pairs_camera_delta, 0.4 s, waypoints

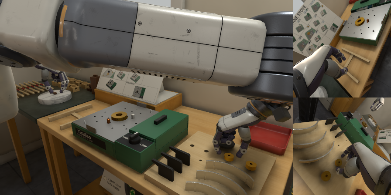R 238 158 596, 3 94 35, -94 -9 32, 24, tips 15 20 124, 15 74 125, 6 44 74, -10 40 66, -22 40 59. L -381 -32 868, 3 94 34, -96 12 -24, 24, tips 15 -27 124, 24 -67 126, 6 -67 125, -10 -41 66, -21 -39 59. Base. Camera 1186, -3 -94 -34

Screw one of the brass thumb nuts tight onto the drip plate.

R: position x=+0 y=+9 z=+3 rotation rx=+0.1 ry=+0.0 rz=-0.1 grip=-1 thumb thumb_x=+0 thumb_y=+0 thumb_z=+0 index index_x=+0 index_y=+0 index_z=+0 middle middle_x=+0 middle_y=+0 middle_z=+0 ring ring_x=+0 ring_y=+0 ring_z=+0 little little_x=+0 little_y=+0 little_z=+0 | L: position x=+0 y=+0 z=+0 grip=+1 thumb thumb_x=+0 thumb_y=+0 thumb_z=+0 index index_x=+0 index_y=+0 index_z=+0 middle middle_x=+0 middle_y=+0 middle_z=+0 ring ring_x=+0 ring_y=+0 ring_z=+0 little little_x=+0 little_y=+0 little_z=+0 | base forward=+0 left=+0 turn_left=+0.0
